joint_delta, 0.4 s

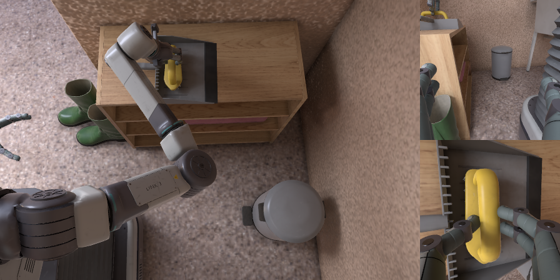R joints 41 50 -33 107 31 -94 120, 646 -447 706, 27 -30 -92, -1 -95 31, 20, tips 0 -20 145, 12 17 146, -12 18 146. L joints 11 18 -8 93 103 -90 -11, 432 90 589, -15 -99 -7, -99 15 -8, 126, tips 0 75 145, 12 -74 147, -12 -74 147. Torso joints 122. Camera 88 -535 1676, 27 -3 -96, -4 -100 2

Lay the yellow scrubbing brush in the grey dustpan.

R500500501500500500500508t500496500i500505501m500505500
